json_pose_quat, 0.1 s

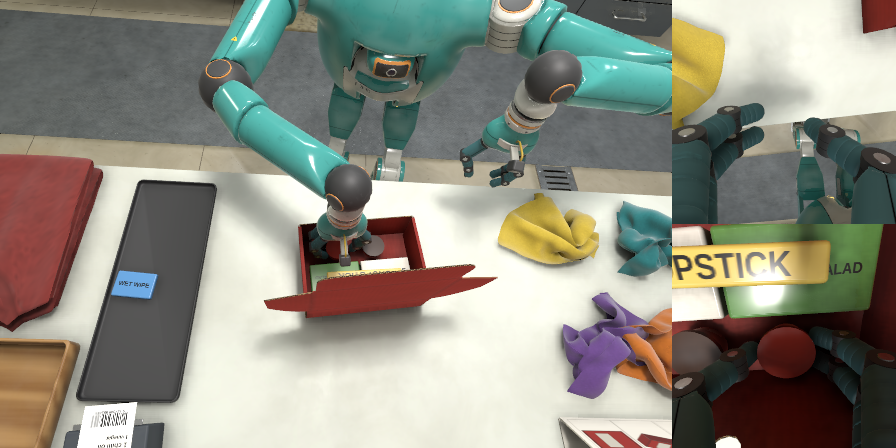R 585 -27 23, 1 1 -100, 28 -96 -1, 41, tips 0 -29 145, 12 29 147, -12 28 147. L 416 226 136, 5 0 -100, -1 -100 0, 34, tips 0 26 145, 12 -25 146, -12 -25 147. Base. Camera 883 -28 742, -44 -2 -90, -18 98 7
{"right": {"position": [0.585, -0.027, 0.023], "rotation": [0.005, -0.990, -0.142, -0.005], "gripper": 0.041, "thumb": [0.000, -0.029, 0.145], "index": [0.012, 0.029, 0.147], "middle": [-0.012, 0.028, 0.147]}, "left": {"position": [0.416, 0.226, 0.136], "rotation": [0.002, 1.000, -0.005, 0.025], "gripper": 0.034, "thumb": [0.000, 0.026, 0.145], "index": [0.012, -0.025, 0.146], "middle": [-0.012, -0.025, 0.147]}, "base": [0.000, 0.000, 0.000]}

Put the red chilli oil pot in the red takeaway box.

{"right": {"position": [0.586, -0.027, 0.024], "gripper": 0.058, "thumb": [0.000, -0.038, 0.145], "index": [0.012, 0.037, 0.147], "middle": [-0.012, 0.038, 0.147]}, "left": {"rotation": [0.001, 1.000, -0.004, 0.026]}}
